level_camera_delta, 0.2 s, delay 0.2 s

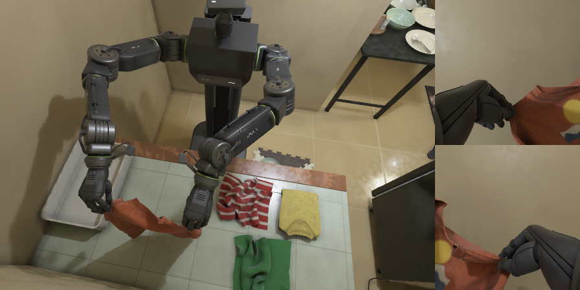R -282 657 148, 9 89 -45, -16 -43 -89, 0, tips 12 31 105, 19 42 106, 3 43 106, -10 38 102, -24 40 92. L -65 649 109, -25 89 -38, 17 43 89, 0, tips 12 -45 102, 18 -39 104, 2 -42 108, -11 -38 103, -24 -40 92. Base. Camera 1909, 2 89 46, 100 -2 0

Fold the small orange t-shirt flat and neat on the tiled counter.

R497524486497500500500t508542472i495474485m502487492r500501500l500500500 L497524486497500501500t507467475i497521487m502517490l500500500 B500500500
